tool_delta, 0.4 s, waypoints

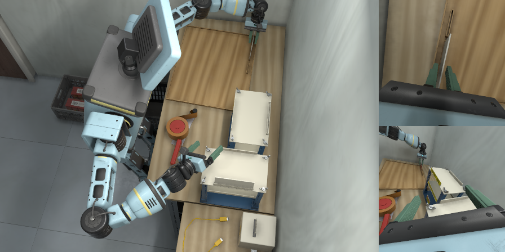R 43 1438 657, 61 25 75, 74 -53 -42, 110. L 303 1704 1397, -7 94 -33, -98 0 21, 20. Base. Camera 1778, -2 89 46, 100 2 0

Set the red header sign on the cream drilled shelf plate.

R500500500 L500500500500499500480 B500500500
